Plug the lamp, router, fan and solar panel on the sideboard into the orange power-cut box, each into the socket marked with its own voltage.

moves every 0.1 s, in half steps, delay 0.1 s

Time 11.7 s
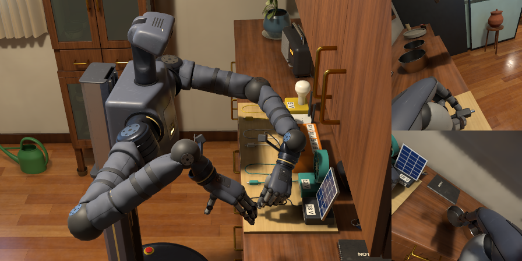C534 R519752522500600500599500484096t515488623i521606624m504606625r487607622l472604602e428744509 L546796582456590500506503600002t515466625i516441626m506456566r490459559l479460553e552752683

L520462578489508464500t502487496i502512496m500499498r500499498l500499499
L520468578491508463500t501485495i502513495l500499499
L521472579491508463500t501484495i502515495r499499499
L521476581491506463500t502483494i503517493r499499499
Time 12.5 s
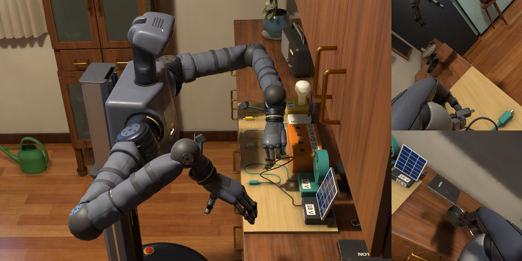C534 R519752522500600500599500484096t515488623i521606624m504606625r487607622l472604602e428744509 L557783616510599486521512597002t515465624i516442625m506455563r489457556l478458551e550738724

L526486582491506463500e457500589
L526488582491506463500e449506591
L529488579489508464500e445514584
L531490578491508463500e440516582
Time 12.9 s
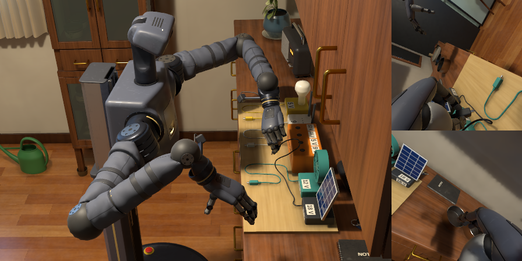C534 R519752522500600500599500484096t515488623i521606624m504606625r487607622l472604602e428744509 L564779633535591478529512595002t515465624i516442625m506455563r489457556l478458551e541738743

L533492580491506463500t502488497i501512496e435516573
L537494578491506463500t501493498i500507498e432518570
L541498577489506464500e432518559
L545500572491508463500t501492498
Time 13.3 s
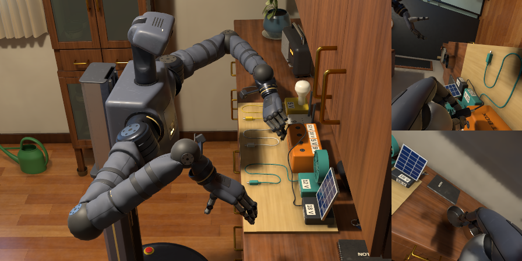C534 R519752522500600500599500484096t515488623i521606624m504606625r487607622l472604602e428744509 L572777649557576469537510592002t515465624i516441626m506455563r489457556l478458551e527742760

L548504558492506467500r500500501
L546506540494506473500
L540508521495504485500
L533508504
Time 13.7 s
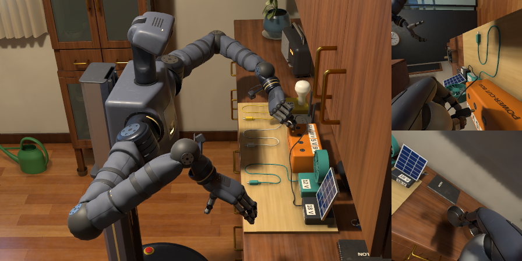C534 R519752522500600500599500484096t515488623i521606624m504606625r487607622l472604602e428744509 L582777662571559461543507590002t515466624i516441626m506455563r490457556l478458551e517746767

L520506498499500498500
hold
hold
hold
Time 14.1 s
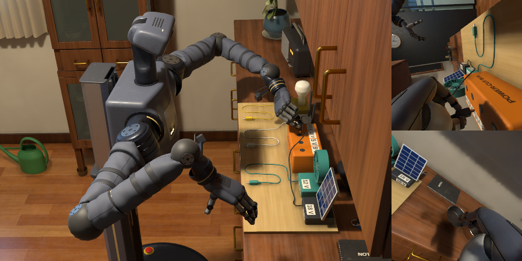C534 R519752522500600500599500484096t515488623i521606624m504606625r487607622l472604602e428744509 L586778662572556460544507590002t515466624i516441626m506455563r490457557l478458551e518748766

hold
L499506498507500496500
L499514498515500493500
L497514499511500495500
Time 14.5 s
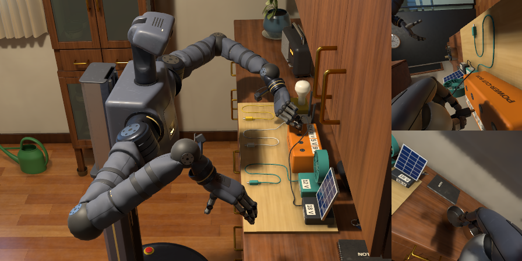C534 R519752522500600500599500484096t515488623i521606624m504606625r487607622l472604602e428744509 L586778662573556461544505590002t515466624i516441626m506455563r490457557l478458551e518747766

L497510499
L500510500
L500508500
L501508502
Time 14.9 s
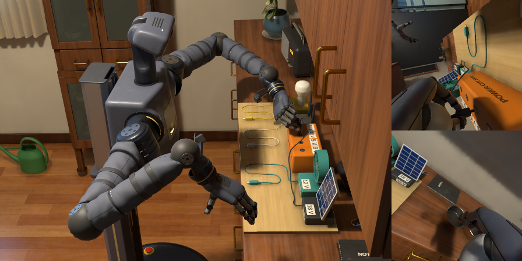C534 R519752522500600500599500484096t515488623i521606624m504606625r487607622l472604602e428744509 L586781662574556464544499590002t515466624i516441626m506455563r490457557l478458551e519747766

L501508502
L503508501i502509497m500500501
L503506501t502490497i502511496r500500499
Lt503488496i502513495
